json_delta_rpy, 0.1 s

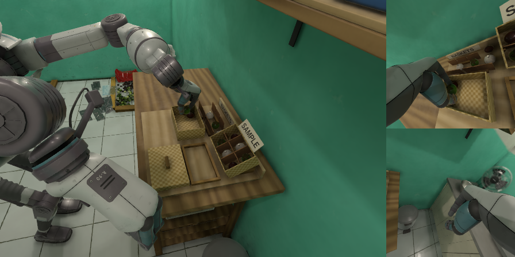R 756 -525 274, 0 0 -100, 86 -50 0, 4, tips 21 40 153, 24 76 154, 9 54 93. L 863 46 108, -13 13 -98, -72 -69 0, 16, tips 21 -33 154, 23 -84 155, 9 -55 83. Base. Camera 826 -681 649, 7 74 -67, 100 -5 6

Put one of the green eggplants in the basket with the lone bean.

{"left": {"position": {"x": 0.0, "y": 0.0, "z": -4.1}, "grip": 0.00}}
